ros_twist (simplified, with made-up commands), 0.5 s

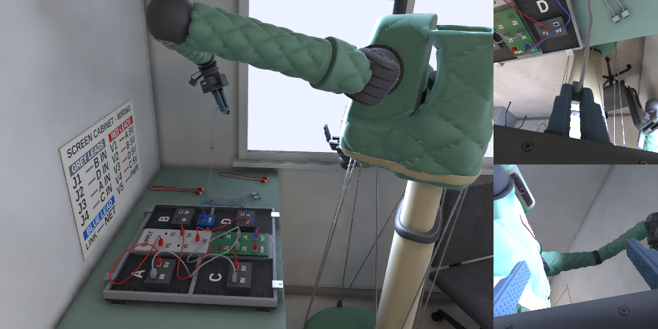R 244 -189 1178, 20 47 86, 98 -15 -14, 110. L 607 151 1300, -43 2 -90, -4 -100 0, 11. Base. Camera -108 1272 1664, 44 -80 -41, -87 -48 1

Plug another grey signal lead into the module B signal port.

right_twist: {linear: {x: 0.000, y: 0.001, z: 0.000}, angular: {x: 0.00, y: 0.00, z: 0.00}}
right_gripper: {position: 0.110}
left_twist: {linear: {x: -0.022, y: 0.014, z: 0.133}, angular: {x: 0.00, y: 0.00, z: 0.00}}
left_gripper: {position: 0.000}
cmd_vel: {linear: {x: 0.000, y: 0.000}, angular: {z: 0.000}}
